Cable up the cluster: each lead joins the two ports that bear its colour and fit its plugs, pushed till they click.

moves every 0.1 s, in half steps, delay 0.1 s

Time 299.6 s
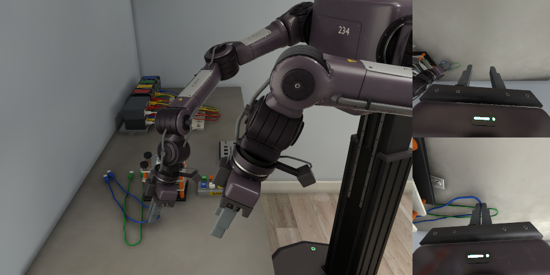C528 R454651420466593485541500409003e508563496 L500601357463593506483499402040e598540337

R491412509498492502500
R491412511498492502500
R491412511500490502500e488458515
R489412511500490500500e489452513
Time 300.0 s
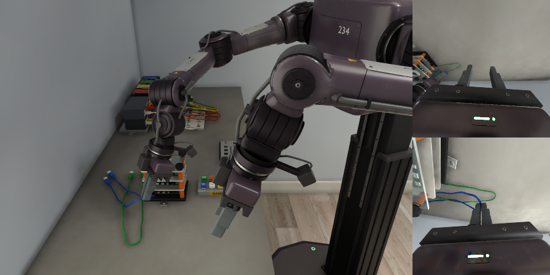C528 R452632421465592481548500412003e504554503 L500601357463593506483499402040e598540337

R489412509498492500500
R489414509498492502500
R489414511498490502500
R491414513498490502500
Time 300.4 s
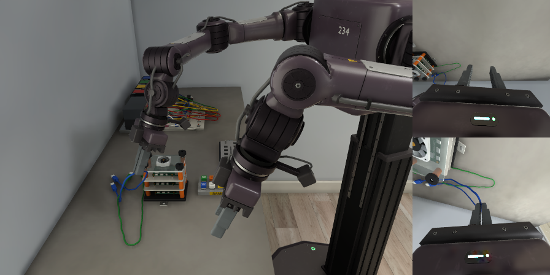C528 R449615423466591478553500415003e502547506 L500601357463593506483499402040e598540337

R489412513498490502500
R489412511498490502500
R489414511498490504500e503454506
R487414511496490504500
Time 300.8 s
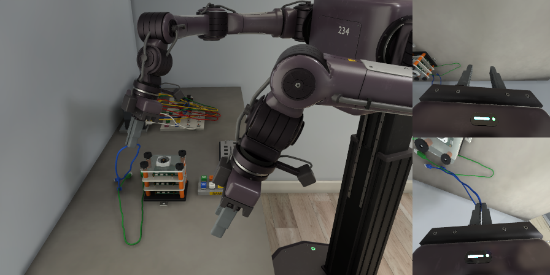C528 R447596425466590474559500420003e502539509 L500601357463593506483499402040e598540337

R487414511496488504500
R483414512498486502500e508452495
R477416515498486502500e511444495
R471420513496484504500e515440492
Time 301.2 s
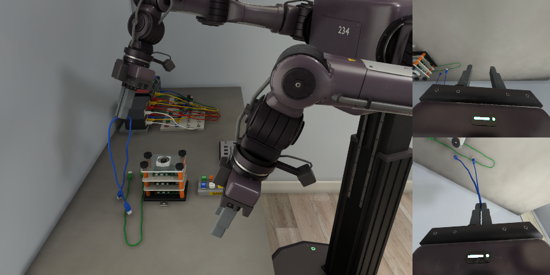C528 R442575427467589469568500427003e503525511 L500601357463593506483499402040e598540337

R464424516496482504500e519442486
R460428516494480505500e516454476
R465446514496482502500
R473464511498488502500
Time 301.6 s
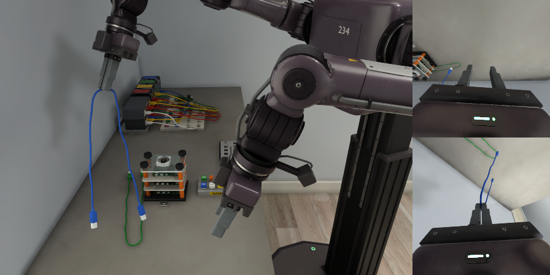C528 R434561430469587462577500436003e506516510 L500601357463593506483499402040e598540337

R489482505498494502500
hold
R503500506
hold
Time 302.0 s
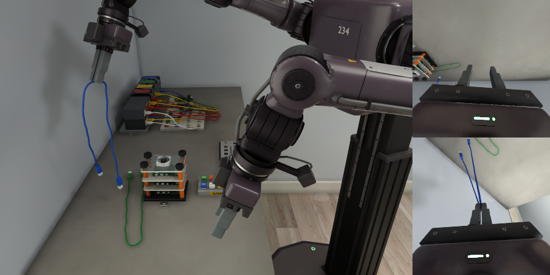C528 R431558430470587460580500439003e507514506 L500601356463593506483499402040e598540337

hold
hold
hold
hold
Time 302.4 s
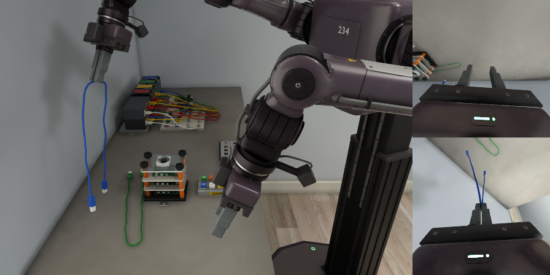C528 R431558430470587460579500439003e507514506 L500601357463593506483499402040e598540337

hold
hold
hold
hold
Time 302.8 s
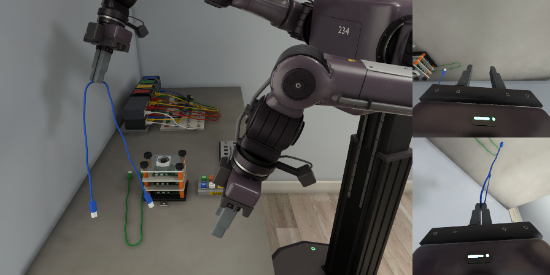C528 R431558430470587460579500439003e507514506 L500601357463593506483499402040e598540337

hold
hold
hold
hold
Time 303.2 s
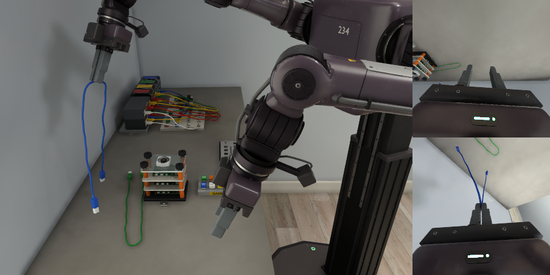C528 R431558430470587460579500439003e507514506 L500601357463593506483499402040e598540337

hold
hold
hold
hold
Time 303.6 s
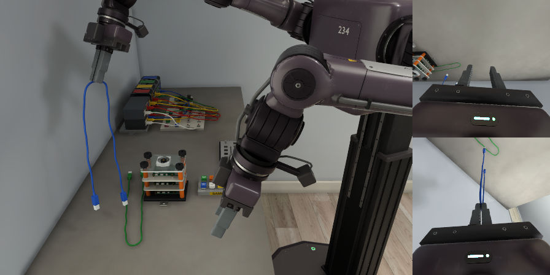C528 R431558430470587460579500439003e507514506 L500601357463593506483499402040e598540337

hold
hold
hold
hold
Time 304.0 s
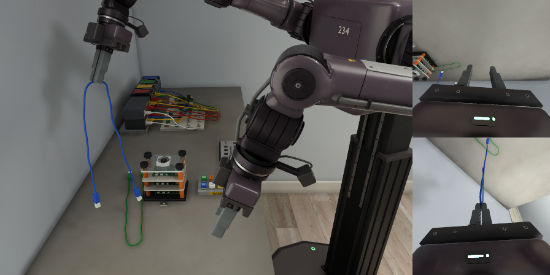C528 R431558430470587460579500439003e507514506 L500601357463593506483499402040e598540337

hold
hold
hold
hold
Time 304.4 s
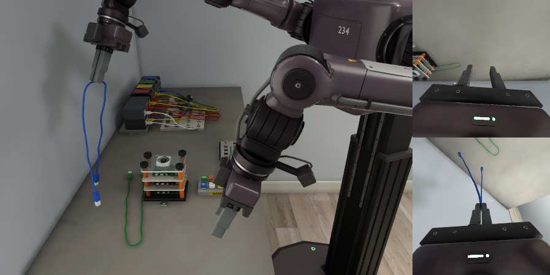C528 R431558430470587460579500439003e507514506 L500601357463593506483499402040e598540337

hold
hold
hold
hold
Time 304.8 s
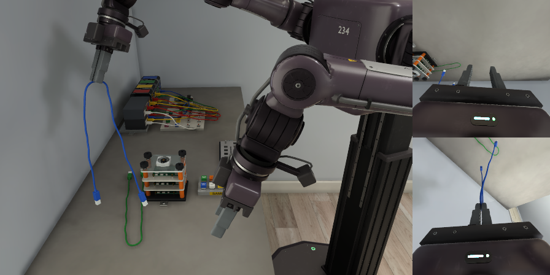C528 R431558430470587460579500439003e507514506 L500601357463593506483499402040e598540337

hold
hold
hold
hold
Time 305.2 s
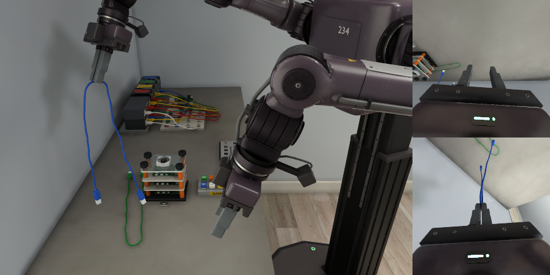C528 R431558430470587460579500439003e507514506 L500601357463593506483499402040e598540337

hold
hold
hold
hold
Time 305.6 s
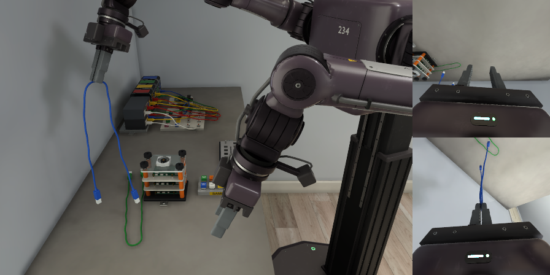C528 R431558430470587460579500439003e507514506 L500601357463593506483499402040e598540337

hold
hold
hold
hold
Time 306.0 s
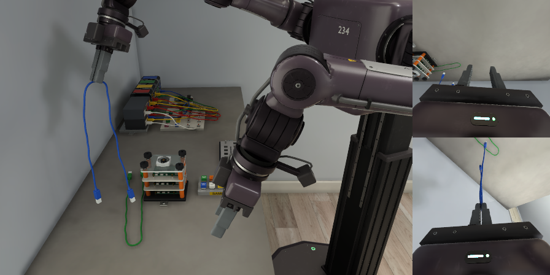C528 R431558430470587460579500439003e507514506 L500601357463593506483499402040e598540337

hold
hold
hold
hold
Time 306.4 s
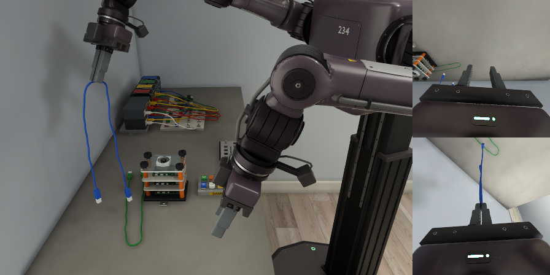C528 R431558430470587460579500439003e507514506 L500601357463593506483499402040e598540337

hold
hold
hold
hold
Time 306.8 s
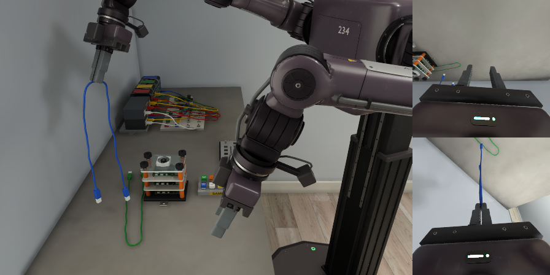C528 R431558430470587460579500439003e507514506 L500601357463593506483499402040e598540337

hold
hold
hold
hold
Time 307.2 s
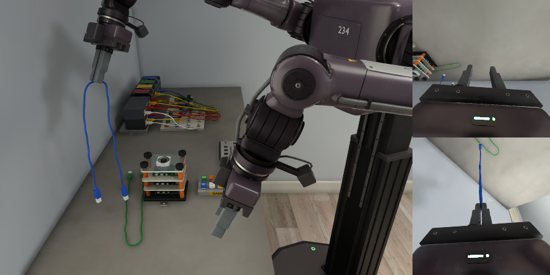C528 R431558430470587460579500439003e507514506 L500601357463593506483499402040e598540337

hold
hold
hold
hold
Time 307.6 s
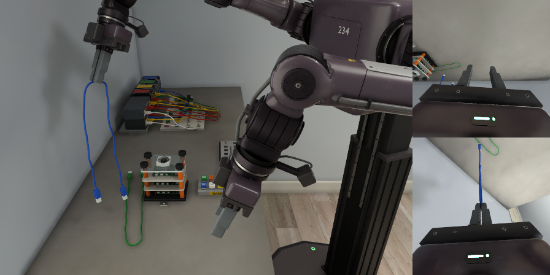C528 R431558430470587460579500439003e507514506 L500601357463593506483499402040e598540337

hold
hold
hold
hold
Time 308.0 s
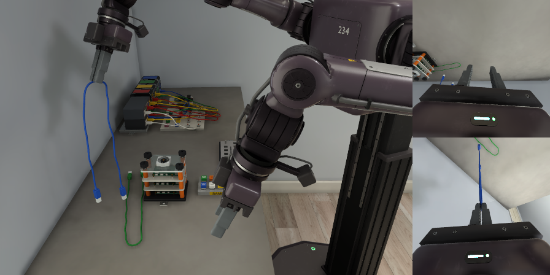C528 R431558430470587460579500439003e507514506 L500601357463593506483499402040e598540337

hold
hold
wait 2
B500499500
B498494499
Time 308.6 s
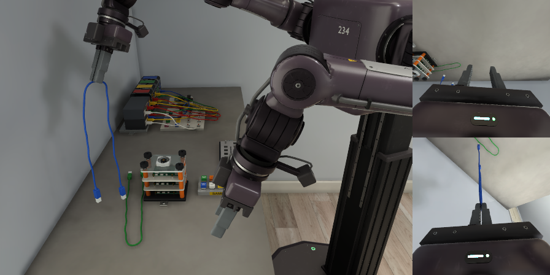C528 R431558430470587460579500439003e507514506 L500601357463593506483499402040e598540337

B495485498
B492475497
B489466495
B487458494
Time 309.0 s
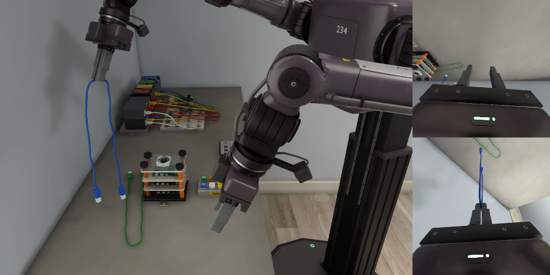C528 R431558439469587461579500439003e507514519 L499601365463593507482500402040e597540347

B484450493
B482445492
B481441492
B481439492
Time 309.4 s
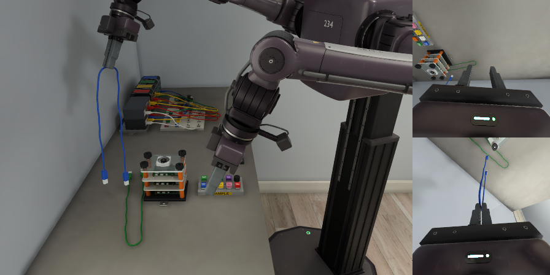C528 R430558464469587461578500437003e508514538 L497601389463593507480499402040e595540366

B480438491
B480438491
B481440491
B482443492
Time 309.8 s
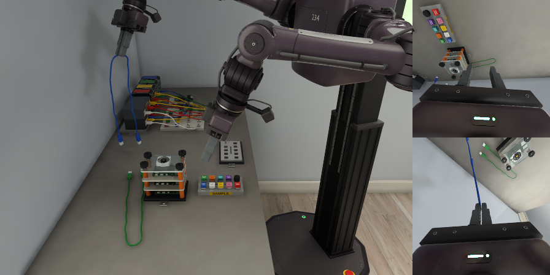C528 R430558502468587462576500435003e511514577 L495601425463593508477499403040e591540402

B483448493
B485454494
B488462494
B491470496
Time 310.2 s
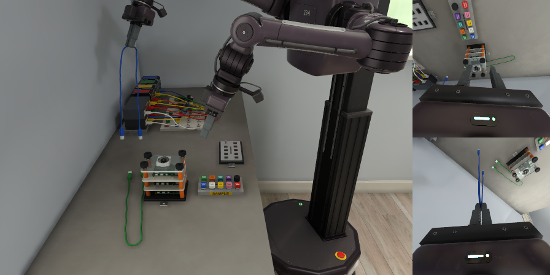C528 R431558527467586462575500433003e513514596 L494601448463593509475499403040e590540420

B493480497
B496490499
hold
hold
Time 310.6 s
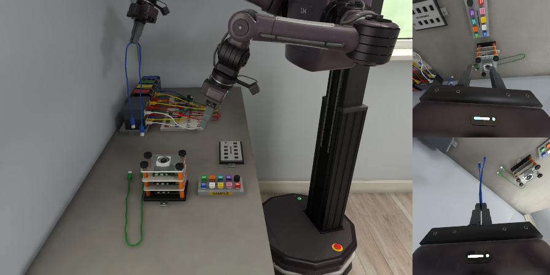C528 R431558540467586462574499433003e514514607 L494601460463593509474499403040e590540431

hold
hold
hold
hold
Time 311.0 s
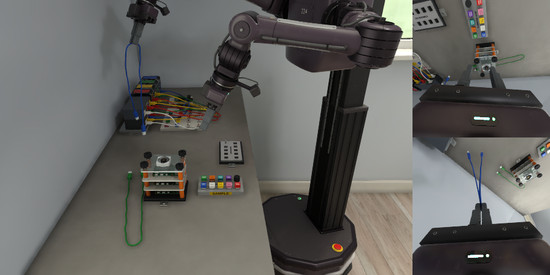C528 R432558537467587463574500433003e514514607 L494601458463593509474500403040e590540430

hold
hold
hold
R504498504 L502498502
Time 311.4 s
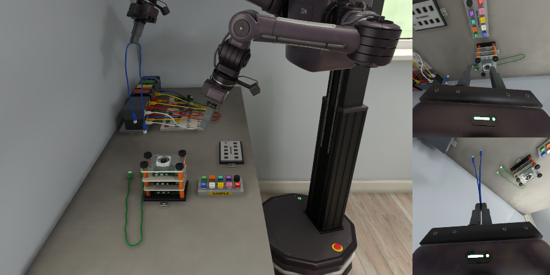C528 R432558538467587463574500433003e514514607 L494601459463593509474499403040e590540431

hold
hold
hold
hold
